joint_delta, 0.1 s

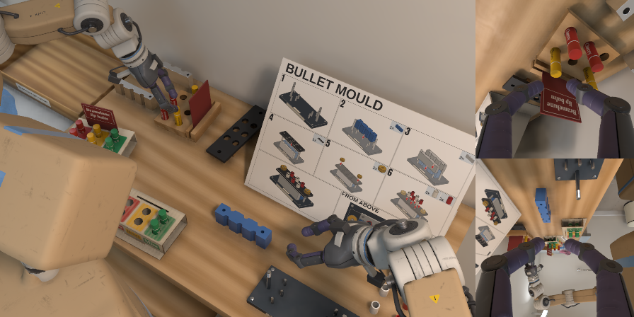R joints 124 51 -118 110 -32 41 -13, 380 -141 175, -6 74 -67, -100 -7 0, 24, tips 0 -21 146, 0 20 147. L joints 116 53 -110 91 -65 15 2, 499 341 100, 31 -26 -91, 63 77 0, 28, tips 0 23 146, 0 -22 146. Torso joints 467. Base. Camera -34 -427 1009, 44 46 -77, 70 -71 -3

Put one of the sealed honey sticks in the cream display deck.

R500500500500500500500501t500500501i500500500 L497499500499502490509501t500500500i500499500 B500500500
